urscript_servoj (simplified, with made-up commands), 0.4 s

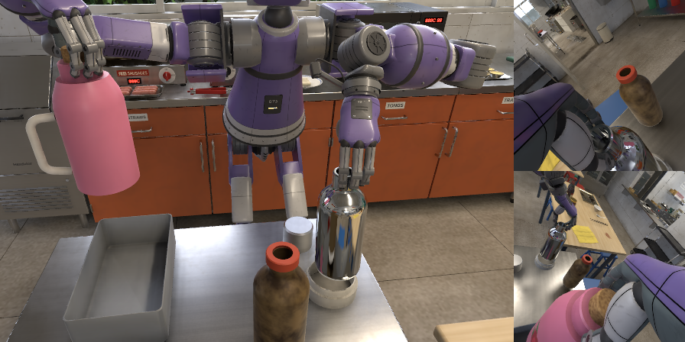R joints 143 74 -74 83 116 -99 -29, 441 -382 482, 0 0 -100, 64 77 0, 54, tips 15 13 124, 21 83 125, 4 82 126, -13 75 122. L joints 116 38 -78 115 61 -82 62, 522 51 291, 0 -1 -100, -97 26 0, 34, tips 15 -22 124, 21 -71 126, 4 -70 125, -13 -63 121. Torso joints 410. Base. Camera 1068 -177 633, -86 11 -50, 13 99 0
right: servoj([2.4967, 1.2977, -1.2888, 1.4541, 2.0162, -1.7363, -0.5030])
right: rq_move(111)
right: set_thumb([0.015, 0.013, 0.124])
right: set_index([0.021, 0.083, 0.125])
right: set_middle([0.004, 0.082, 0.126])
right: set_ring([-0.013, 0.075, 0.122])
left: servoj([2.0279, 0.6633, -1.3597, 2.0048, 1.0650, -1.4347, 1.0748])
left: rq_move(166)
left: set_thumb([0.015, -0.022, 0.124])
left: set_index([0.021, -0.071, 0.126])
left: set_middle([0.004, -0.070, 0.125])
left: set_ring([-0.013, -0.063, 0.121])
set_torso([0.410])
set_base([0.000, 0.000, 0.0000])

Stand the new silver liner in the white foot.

right: servoj([2.4961, 1.2987, -1.2890, 1.4562, 2.0160, -1.7358, -0.5028])
right: rq_move(151)
right: set_thumb([0.019, 0.058, 0.109])
right: set_index([0.020, 0.053, 0.119])
right: set_middle([0.004, 0.064, 0.121])
left: servoj([2.0178, 0.6743, -1.3641, 2.0130, 1.0570, -1.4290, 1.0744])
left: rq_move(205)
left: set_thumb([0.018, -0.051, 0.115])
left: set_index([0.020, -0.050, 0.119])
left: set_middle([0.004, -0.060, 0.122])
